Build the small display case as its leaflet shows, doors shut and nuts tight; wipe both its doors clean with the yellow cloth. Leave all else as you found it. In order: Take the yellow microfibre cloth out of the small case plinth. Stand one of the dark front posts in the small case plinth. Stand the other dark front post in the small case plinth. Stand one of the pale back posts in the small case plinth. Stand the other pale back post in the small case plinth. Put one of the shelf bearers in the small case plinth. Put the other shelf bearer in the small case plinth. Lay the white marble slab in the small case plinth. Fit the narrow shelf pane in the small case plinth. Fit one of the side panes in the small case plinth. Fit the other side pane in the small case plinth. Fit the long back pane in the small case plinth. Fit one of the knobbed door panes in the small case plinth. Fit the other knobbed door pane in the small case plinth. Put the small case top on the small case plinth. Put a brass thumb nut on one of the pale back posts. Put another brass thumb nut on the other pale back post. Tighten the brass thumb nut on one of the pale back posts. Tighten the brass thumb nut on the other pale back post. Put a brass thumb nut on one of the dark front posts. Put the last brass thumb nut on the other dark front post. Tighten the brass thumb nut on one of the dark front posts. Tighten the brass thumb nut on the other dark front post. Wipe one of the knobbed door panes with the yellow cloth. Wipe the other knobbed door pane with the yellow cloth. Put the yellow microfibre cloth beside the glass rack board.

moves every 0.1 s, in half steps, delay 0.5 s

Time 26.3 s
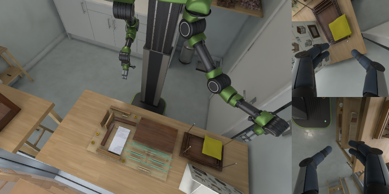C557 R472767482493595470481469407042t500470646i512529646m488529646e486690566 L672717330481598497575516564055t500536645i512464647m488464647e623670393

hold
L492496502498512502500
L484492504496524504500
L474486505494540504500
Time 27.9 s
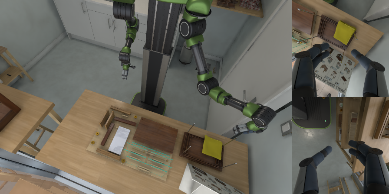C557 R472767482493595470481469407042t500470646i512529646m488529646e486690565 L659710332482598503598518495055t500536645i512464647m488464647e614686400

L484540504
L494536502
hold
hold
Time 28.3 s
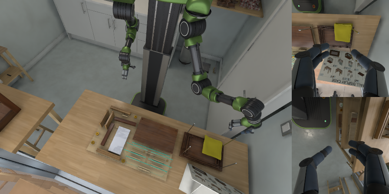C557 R472767482493595470481469407042t500470646i512529646m488529646e486690565 L653707334495600502591505458055t500536645i512464647m488464647e607694405

hold
hold
hold
L500526500
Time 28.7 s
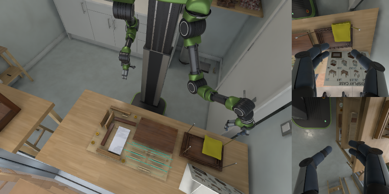C557 R472767482493595470481469407042t500470646i512529646m488529646e486690565 L650712334500600500585500447055t500536645i512464647m488464647e603700411

L500558496502498498500
L500600494
L500630492
L498654494502500500500
L496668496
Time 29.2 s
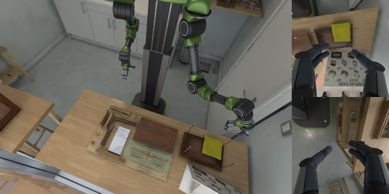C557 R472767482493595470481469407042t500470646i512529646m488529646e486690565 L650713334500600500585500447055t500536645i512464647m488464647e603700411

L496674500498502500500
L496674502
L496656504
L498634502496502498500
